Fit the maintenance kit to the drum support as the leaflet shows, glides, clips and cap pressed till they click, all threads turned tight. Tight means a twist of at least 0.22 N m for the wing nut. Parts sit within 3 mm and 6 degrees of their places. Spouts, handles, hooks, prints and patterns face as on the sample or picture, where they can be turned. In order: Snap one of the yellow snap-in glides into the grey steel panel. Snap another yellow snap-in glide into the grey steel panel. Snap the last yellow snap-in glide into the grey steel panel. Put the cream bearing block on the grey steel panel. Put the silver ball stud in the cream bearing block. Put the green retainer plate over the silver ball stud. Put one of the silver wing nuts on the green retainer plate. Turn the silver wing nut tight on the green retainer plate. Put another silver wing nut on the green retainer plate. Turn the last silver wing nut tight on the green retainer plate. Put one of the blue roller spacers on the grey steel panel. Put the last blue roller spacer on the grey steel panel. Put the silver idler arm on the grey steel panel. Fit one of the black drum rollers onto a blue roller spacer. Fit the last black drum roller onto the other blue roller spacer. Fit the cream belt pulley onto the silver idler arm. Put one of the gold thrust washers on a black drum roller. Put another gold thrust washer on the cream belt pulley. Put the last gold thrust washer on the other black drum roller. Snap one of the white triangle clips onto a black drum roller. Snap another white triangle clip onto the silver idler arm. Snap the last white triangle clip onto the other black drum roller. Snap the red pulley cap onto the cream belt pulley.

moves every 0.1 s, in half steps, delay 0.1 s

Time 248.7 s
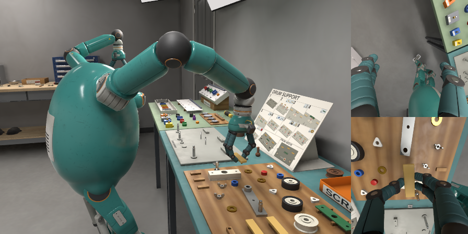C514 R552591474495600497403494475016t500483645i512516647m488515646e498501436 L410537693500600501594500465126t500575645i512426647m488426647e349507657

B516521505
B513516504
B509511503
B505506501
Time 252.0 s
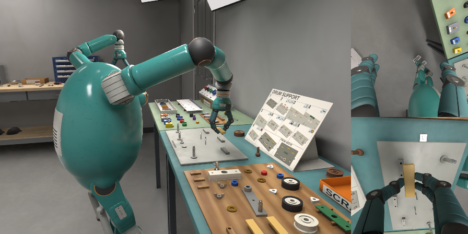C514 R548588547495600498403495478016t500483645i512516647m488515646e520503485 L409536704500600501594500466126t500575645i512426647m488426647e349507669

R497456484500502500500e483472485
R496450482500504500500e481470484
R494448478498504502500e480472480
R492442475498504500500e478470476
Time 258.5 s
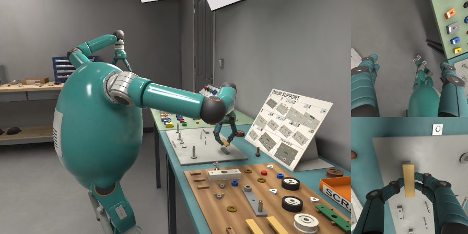C514 R553604548495600499402495483016t500483645i512515646m488515646e529552479 L409536704500600501594500466126t500575645i512426647m488426647e349507669

hold
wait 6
R500502500
R502506500
R502508500502500502500
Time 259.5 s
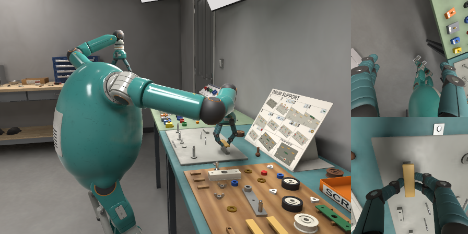C514 R553605548495600499402495483016t500483645i512515646m488515646e529552479 L409536704500600501594500466126t500575645i512426647m488426647e349507669

R502510500
R502510500
R502510500500502500500
R502510500
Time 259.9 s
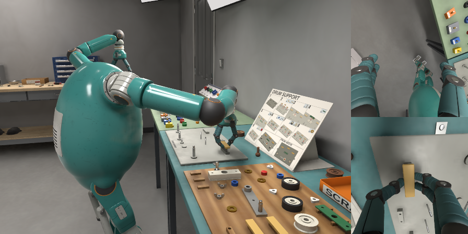C514 R553607548494600500402494483016t500483645i512515646m488515646e528553479 L409536704500600501594500466126t500575645i512426647m488426647e349507669

R502510500
R500510500
R500508500
R500508500
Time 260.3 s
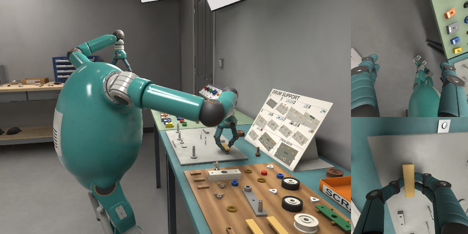C514 R554609548494600500401494484016t500483645i512515646m488515646e528554479 L409536704500600501594500466126t500575645i512426647m488426647e349507669

R500510500
R500510500
R500510500
R500510500
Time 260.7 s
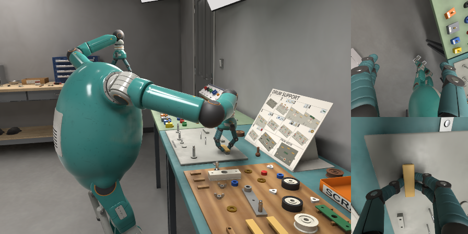C514 R554611548494600500401494484016t500483645i512515646m488515646e528555479 L409536704500600501594500466126t500575645i512426647m488426647e349507669

R500514500
R500498500
hold
R502498500
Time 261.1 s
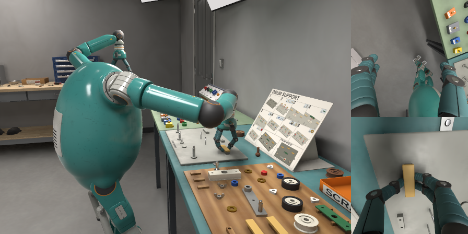C514 R553611548494600500401494484016t500483645i512515646m488515646e528555479 L409537704500600501594500466126t500575645i512426647m488426647e349507669

hold
hold
hold
R502498498
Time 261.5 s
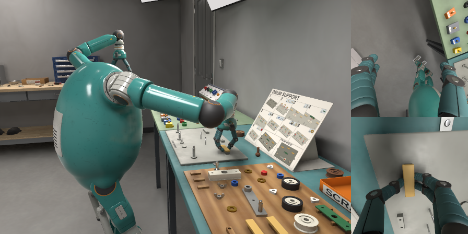C514 R553611548494600500401494484016t500483645i512515646m488515646e528555479 L409536704500600501594500466126t500575645i512426647m488426647e349507669

Rt500523489i500479491m500479491
Rt500508497i500493497m500493497
Rt500499500i500501500m500501500
Rt500498500i500502500m500502500
Rt500497500i500503500m500503500
Rt500496500i500503500m500503500
Rt500494500i500506500m500506500
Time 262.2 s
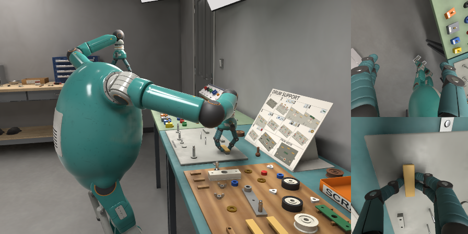C514 R554611548494600500401494484021t500480645i512518647m488518647e528555479 L409536704500600501594500466126t500575645i512426647m488426647e349507669

Rt500496500
hold
hold
hold
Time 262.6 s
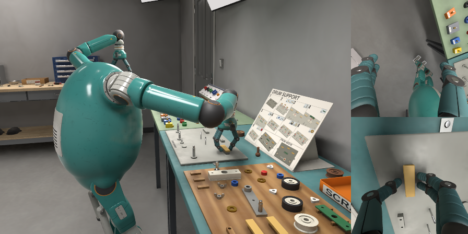C514 R554611548494600500401494484032t500475645i512524647m488524647e528555479 L409536704500600501594500466126t500575645i512426647m488426647e349507669

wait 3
R500494500
R500466500
R500436496500504500500
R502420476500522500500
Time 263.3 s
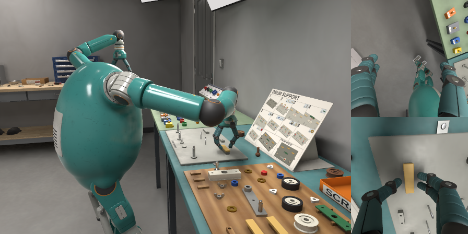C514 R554606548494600500401495484032t500475645i512524647m488524647e528554479 L409536704500600501594500466126t500575645i512426647m488426647e349507669

R504422451500544500500
R505448421500558500500
R505478399500564502500
R507496391500566502500
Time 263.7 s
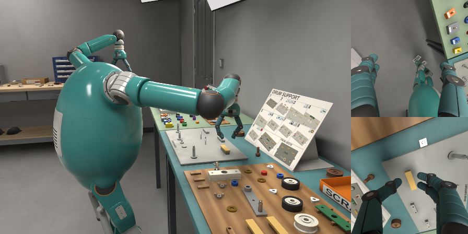C514 R554593535495600502402495517032t500475645i512524647m488524647e526545469 L409536704500600501594500466126t500575645i512426647m488426647e349507669

R509498391500566500500
R509500393500566500500
R507500393500566502500
R507500391500566502500
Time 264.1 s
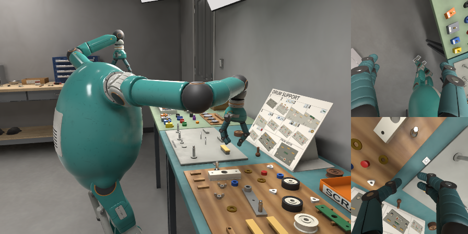C514 R556592512497600505422494562032t500475645i512524647m488524647e514535451 L409536704500600501594500466126t500575645i512426647m488426647e349507669

R509500391500566500500
R509500393500566500500
R507500393500566500500
R507500391500566500500
